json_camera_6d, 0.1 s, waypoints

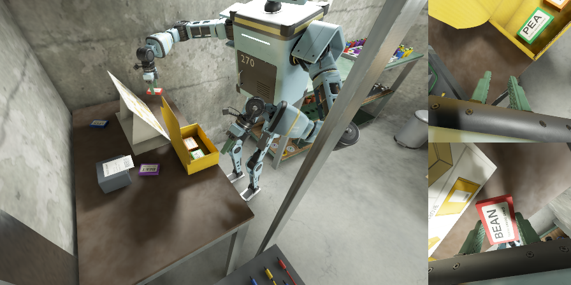R -365 -322 1192, 2 72 69, 6 -69 72, 54. L 48 31 789, -49 78 40, 46 -15 87, 32. Base. Camera 719, 2 -72 -69
{"right": {"position": [-0.365, -0.322, 1.192], "rotation": [-0.998, -0.024, 0.055, 0.057, -0.691, 0.720], "gripper": 0.054}, "left": {"position": [0.048, 0.031, 0.789], "rotation": [-0.739, -0.610, 0.285, 0.463, -0.153, 0.873], "gripper": 0.032}, "base": [0.000, 0.000, 0.000]}

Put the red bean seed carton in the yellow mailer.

{"right": {"position": [-0.324, -0.292, 1.156], "rotation": [-1.000, 0.027, 0.002, -0.017, -0.693, 0.721], "gripper": 0.052}, "left": {"position": [0.048, 0.030, 0.788], "rotation": [-0.739, -0.611, 0.285, 0.463, -0.153, 0.873], "gripper": 0.032}, "base": [0.000, 0.000, 0.000]}
